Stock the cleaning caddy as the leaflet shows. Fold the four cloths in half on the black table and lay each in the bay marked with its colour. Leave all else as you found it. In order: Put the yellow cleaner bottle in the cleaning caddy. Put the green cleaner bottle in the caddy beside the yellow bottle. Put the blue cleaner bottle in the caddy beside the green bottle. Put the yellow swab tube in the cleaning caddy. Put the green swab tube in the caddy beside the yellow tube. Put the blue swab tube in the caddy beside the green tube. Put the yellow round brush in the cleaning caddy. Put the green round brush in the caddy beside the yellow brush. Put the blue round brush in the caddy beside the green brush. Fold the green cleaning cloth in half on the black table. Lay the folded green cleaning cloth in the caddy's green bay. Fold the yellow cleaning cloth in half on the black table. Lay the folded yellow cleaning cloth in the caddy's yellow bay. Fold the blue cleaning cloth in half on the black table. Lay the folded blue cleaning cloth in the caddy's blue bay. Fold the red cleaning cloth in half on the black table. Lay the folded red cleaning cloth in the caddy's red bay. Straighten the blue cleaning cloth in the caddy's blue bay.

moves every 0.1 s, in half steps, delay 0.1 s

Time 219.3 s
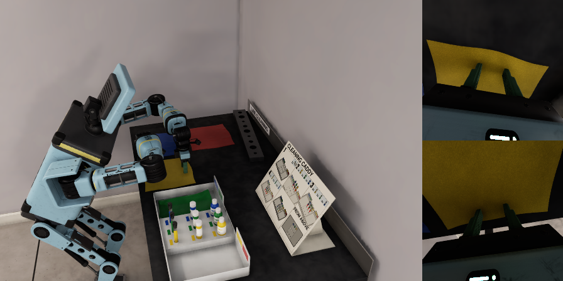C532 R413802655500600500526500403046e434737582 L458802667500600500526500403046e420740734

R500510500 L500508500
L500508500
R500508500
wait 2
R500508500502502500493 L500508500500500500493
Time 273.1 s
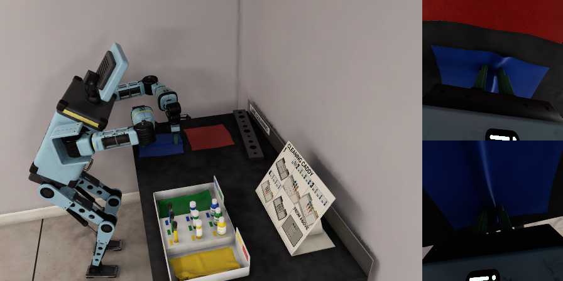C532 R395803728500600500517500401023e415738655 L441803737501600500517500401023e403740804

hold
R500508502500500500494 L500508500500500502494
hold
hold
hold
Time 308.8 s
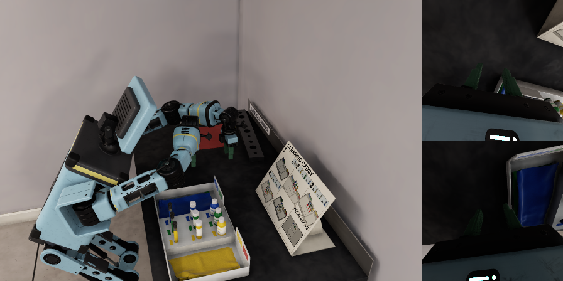C532 R471769635500600500531500405045e455727561 L515768649500600501531501405045e447725684

B499530499
B499532498
B499534498
B499535498
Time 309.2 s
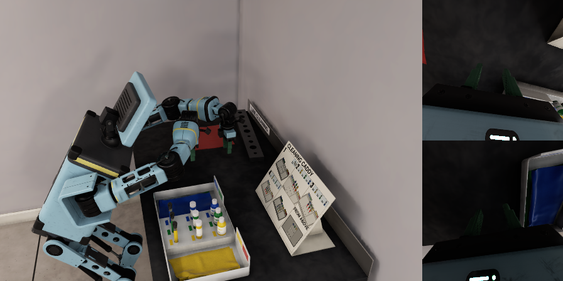C532 R469769647500600500530500405045e453727574 L514768661500600501531500405045e446725697

B498537499
B498538498
B499538498
B499538498
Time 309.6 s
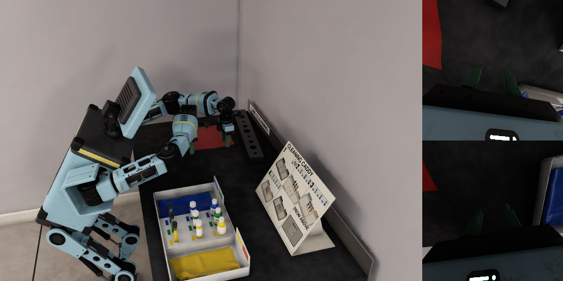C532 R468769663500600500530500405045e451727589 L512768677500600501531500405045e444725713

B499538498
B499538498
B499538499
B498537499
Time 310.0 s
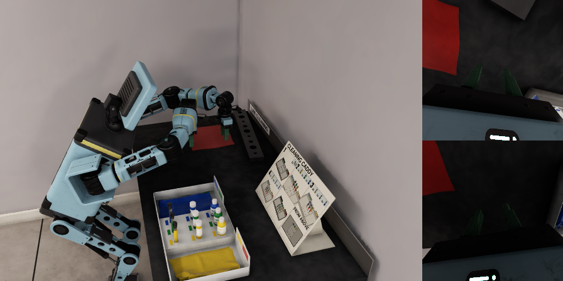C532 R467769679500600500529500404045e450727606 L511768692500600500530500405045e444725729

B498536498
B499534498
B499532498
B499531499
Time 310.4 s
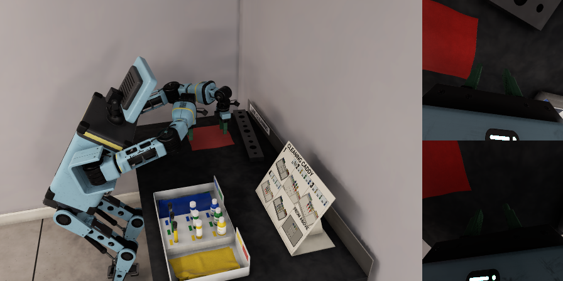C532 R465768695500600500529500404045e448727621 L510768708500600500529500404045e443725744

B499529499
B499526499
B499523499
B500521499
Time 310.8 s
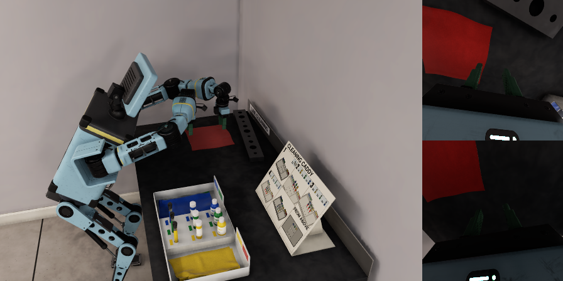C532 R465769706500600500529500404045e447727634 L509768719500600500529500404045e442725757

B500518499
B499515499
B499511499
B500508499
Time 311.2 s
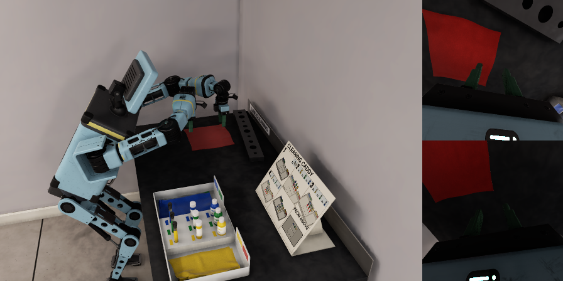C532 R464769714500600500528500404045e446727641 L509768727500600500529500404045e442725765

B500505500
hold
hold
B500501500
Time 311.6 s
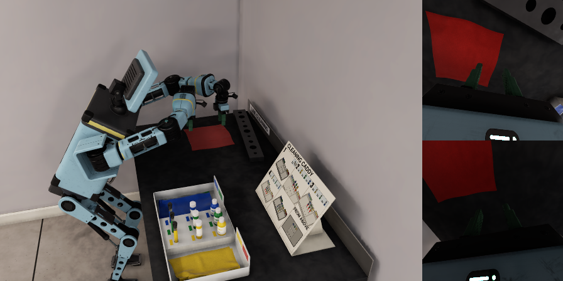C532 R464769717500600500528500404045e446727644 L509768730500600500529500404045e441725767

B500503500
B500504500
B500505500
B500505499
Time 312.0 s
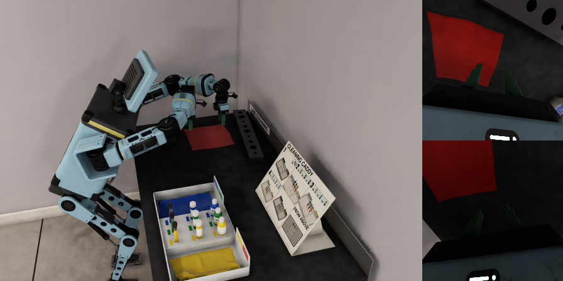C532 R464769718500600500528500404045e446727645 L508768731500600500529500404045e441725768

B500506499
B500506500
B500507500
B499508500
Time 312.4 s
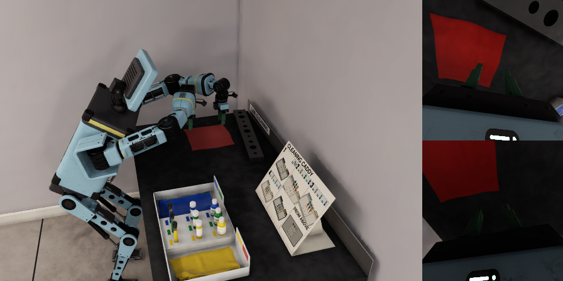C532 R464769720500600500528500404045e446727647 L508768733500600500529500404045e441725770

B499509499
B500509499
B500509500
B500510500
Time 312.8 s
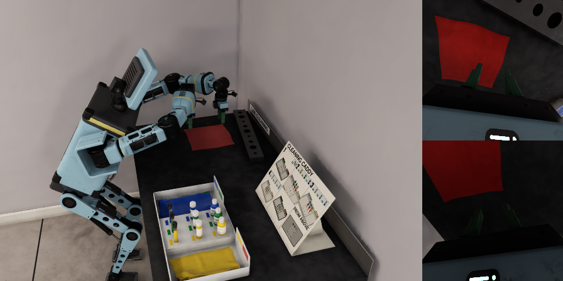C532 R463768724500600500528500404045e445727651 L508768736500600500528500404045e441725774

B500510499
B499510499
B499511500
B500511500
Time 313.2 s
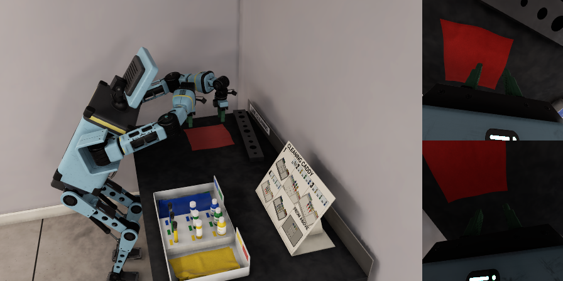C532 R463769728500600500528500404045e445727655 L508768741500600500528500404045e441725778

B500511499
B500510499
B499510500
B499510500
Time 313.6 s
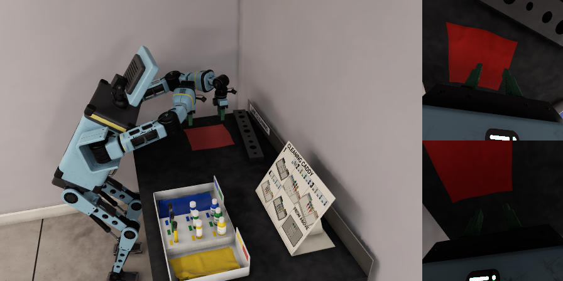C532 R463769732500600500528500404045e445727659 L508768745500600500528500404045e441725783

B500510499
B500509499
B500509500
B500508500
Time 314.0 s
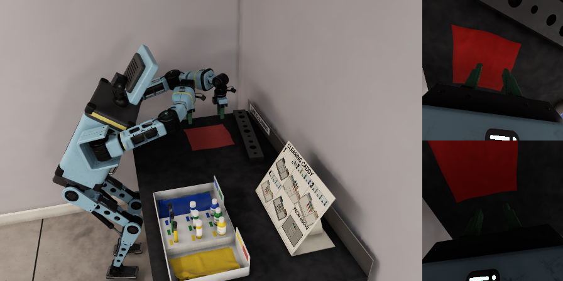C532 R463769737500600500527500404045e444727664 L507768749500600500528500404045e441725787

B500508500
B499507500
B499506499
B500505499
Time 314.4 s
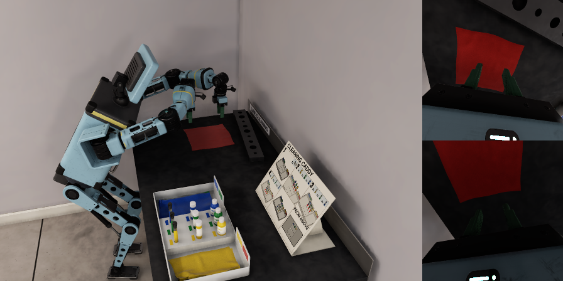C532 R463769740500600500527500404045e444727667 L507768753500600500528500404045e441725790

B500505500
B500504500
B500503500
hold
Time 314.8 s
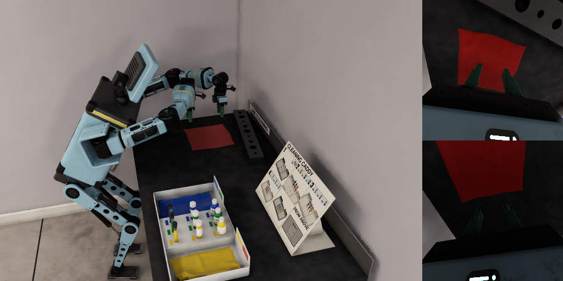C532 R463769742500600500527500404045e444727669 L507768755500600500528500404045e440725792

hold
hold
hold
hold
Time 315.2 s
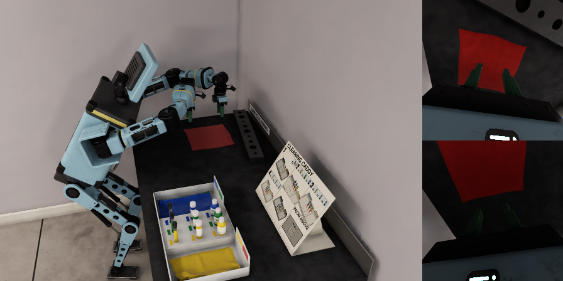C532 R462769743500600500527500404045e444727669 L507768755500600500528500404045e440725793

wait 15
R502512502 L502512500
R502524502 L502524502
R504542504500502500500 L504542504500502500500
R508554506 L506556504
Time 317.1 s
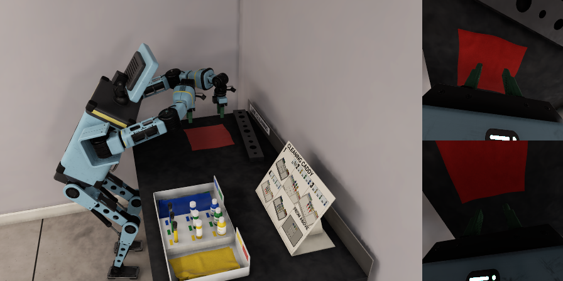C532 R463770743500600500527500404045e444729669 L507770755500600501528500404045e441726793

R508562508500502500500 L506564502500502500500
R508562506500502500500 L506564504500502500500
R508562506500504500500 L506562504500504500500
R508562506 L506562504
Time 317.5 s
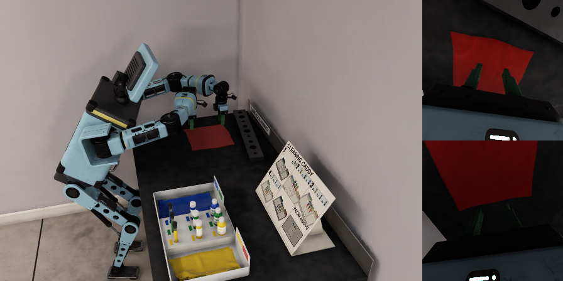C532 R464784744500600500526500403045e445736670 L509784756500600500526500403045e442733795

R508558506500502498500 L506560504500502500500
R506552506 L506554502
R504540504 L504542502
R502528502 L502528502
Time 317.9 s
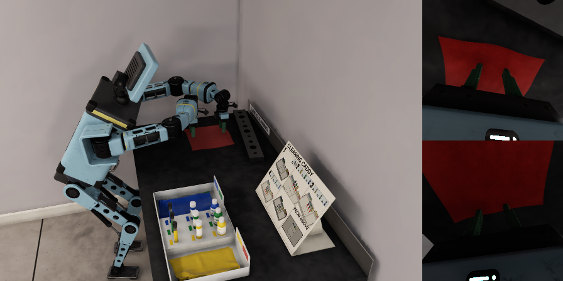C532 R466797746500600499524499403045e446742672 L510796756500600500524500403045e443740795

R500520500 L500518500
R500514500 L500514500
R500512500 L500514500
R500512500 L500514500
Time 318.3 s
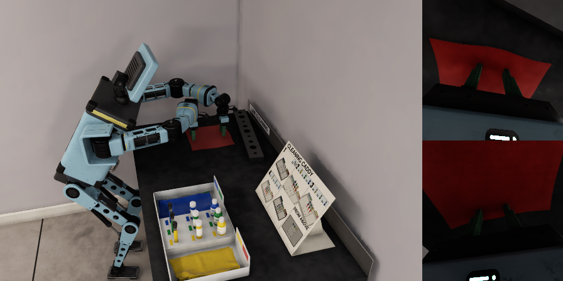C532 R466802746500600500524500403045e446745672 L510802757500600500524500403045e443742795

R500510500 L500510500
R500506500 L500508500
hold
R500508500
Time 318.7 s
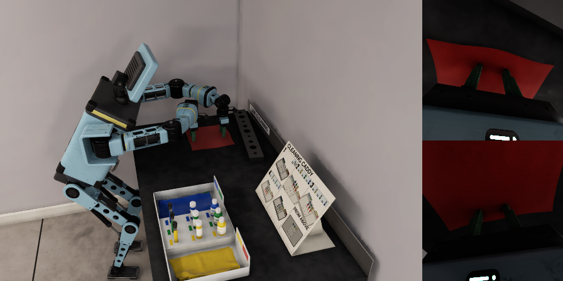C532 R466803746501600500524499403045e446746672 L510803757500600500524500403045e443743795

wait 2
R500508500502502502494 L500508500500502500494
hold
R500508502502500500500
hold
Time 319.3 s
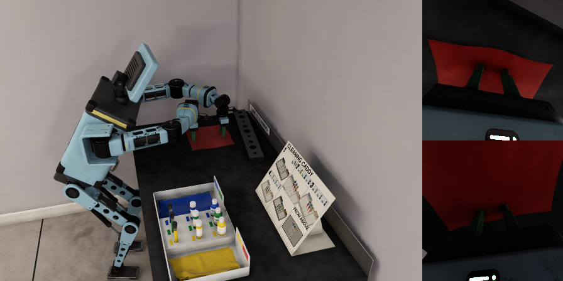C532 R466803745500600500523500403039e446746672 L510803756501600500524500403040e443743795

R500508502500500500496 L500508500500500502496
hold
hold
hold
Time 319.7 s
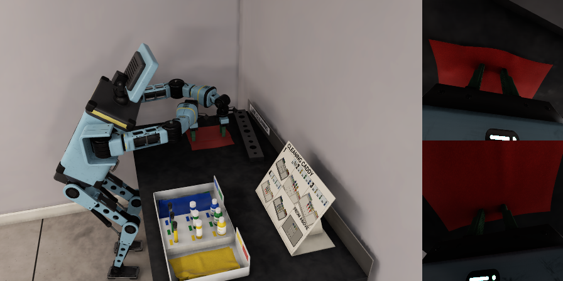C532 R466803745501600499523499403036e446746672 L510803756500600500524500403036e443743795

R500508504502500502494 L500508502500500500494
hold
hold
hold
R500506504502500500496 L500508500500500502496
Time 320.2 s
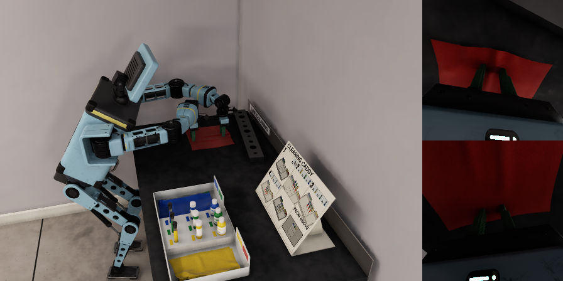C532 R466803745500600499523499403031e446746672 L510803756501600500524500403031e443743795

hold
hold
hold
R500508502502498500494 L500508502500500500495
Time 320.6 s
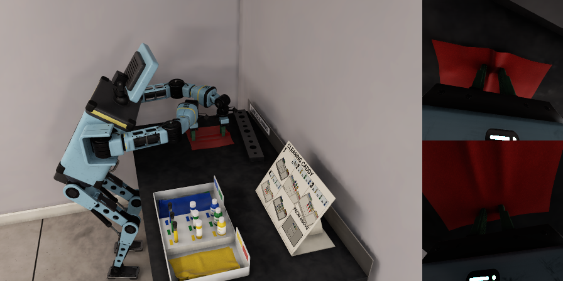C532 R466803745500600500523500403027e446746672 L510803756500600500524500403027e443743795

hold
hold
hold
R500508504500500500496 L500508500500500502495
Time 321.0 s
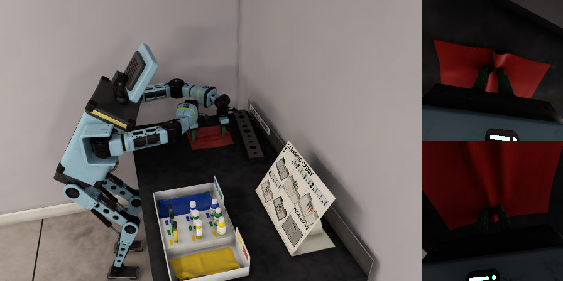C532 R466803745501600500524500403022e446746671 L510803757500600500524500403023e443743795

hold
hold
hold
R498508504502500502495 L500508500500500500495
hold
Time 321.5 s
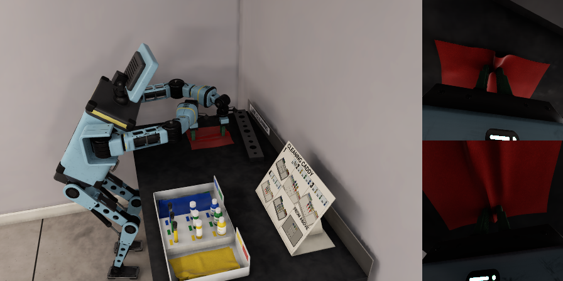C532 R466803745501600499524499403018e446746672 L510803756500600500524500403018e443743795

hold
hold
R498508502500500500495 L500508502500500500495
hold
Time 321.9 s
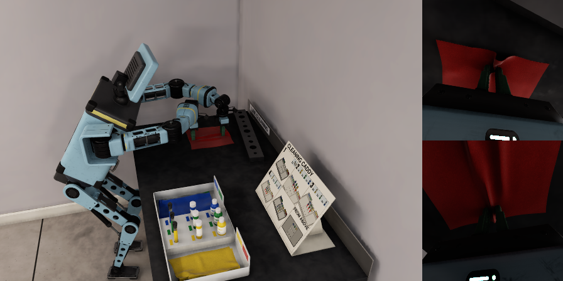C532 R466803745500600500524500403014e446746672 L510803756500600500524500403014e443743795

R500508504502500500497 L500508502500500502497
hold
R500508502500500502497 L500508500500500500497
hold
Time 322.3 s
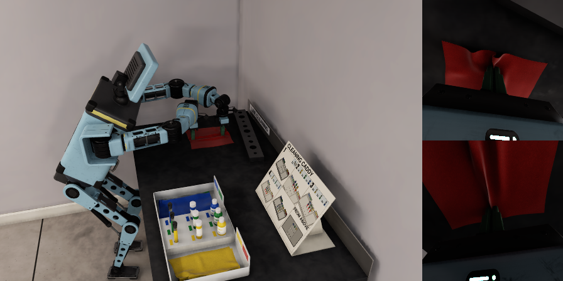C532 R466803746501600500524500403002e446746672 L510803756500600500524500403002e443743795

hold
R500506502502500500504 L500508500500500502504
hold
hold
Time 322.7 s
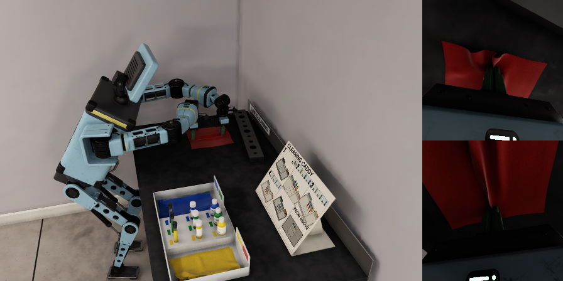C532 R466803746500600500524500403002e446746672 L510803756500600500524500403002e443743795

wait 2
R500502502 L500504500
R500496502 L500498500
R500486502 L500486500
R500476500 L500474500
R500470500 L500468500
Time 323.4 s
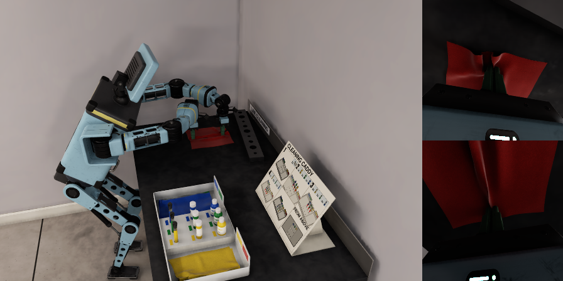C532 R466802746500600500524500403002e446745672 L510802757500600500524500403002e443742795

R500468500 L500468500
R500464502502500502500 L498466502502500502500
R498462504506500502500 L498462504506500502500
R498456506510500502500 L498458506510500502500
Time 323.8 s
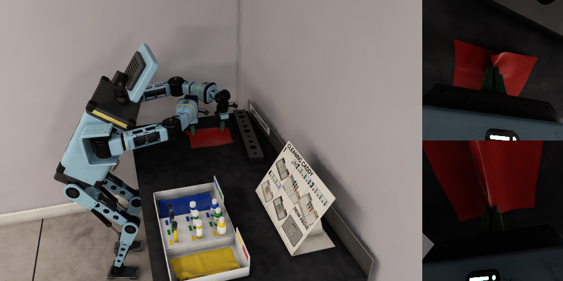C532 R466795746500600501524501403002e446742672 L510795757499600501524501403002e443739795

R498454508512500504500 L498454508512500502500
R498452512514500504500 L498452512514500504500
R496454516516500504500 L496454518516500504500
R494456524520500504500 L494456522520500504500
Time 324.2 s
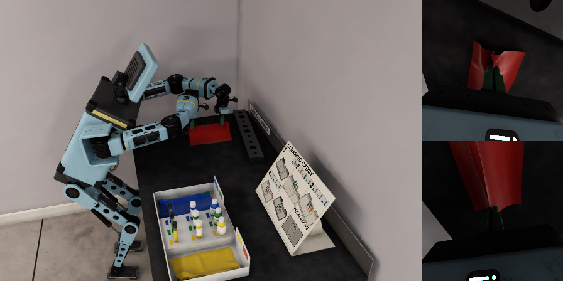C532 R466785748497600510523510403002e446738669 L509784759497600509524510403002e443733791

R494458530522500506500 L492458528522500506500
R492460530522500506500 L492462530522500506500
R494464530522500504500 L494464530522500506500
R496474522516500504500 L494474524518500504500
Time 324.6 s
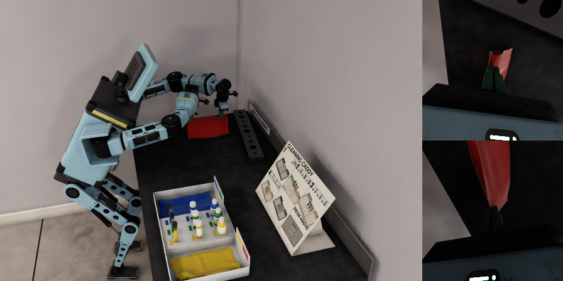C532 R464775754494597525523526406002e446737668 L508775764494597524523525406002e443728787

R496484514510500504500 L496482514510500502500
R498492508506500502500 L498492508504500502500
hold
R500500500 L500500500502500500500
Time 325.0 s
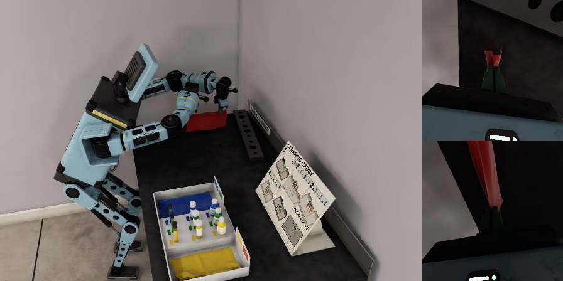C532 R463771758491594533522534409002e446737668 L507771768491594533523534409002e443726785

hold
hold
hold
hold
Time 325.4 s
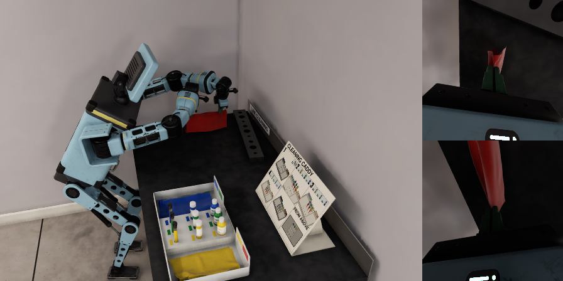C532 R463771758491594533522535409002e446737668 L507771768491594533523534409002e443726785

hold
hold
hold
hold
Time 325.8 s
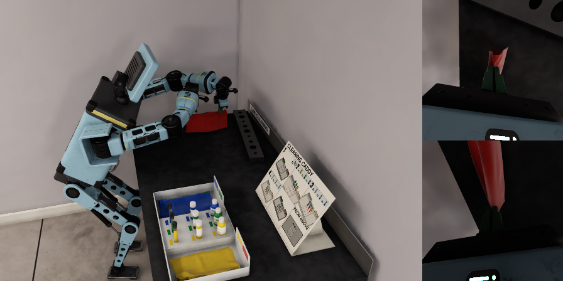C532 R463771758491594533522534409002e446737668 L507771768492594533523534409002e443726785

hold
hold
hold
hold
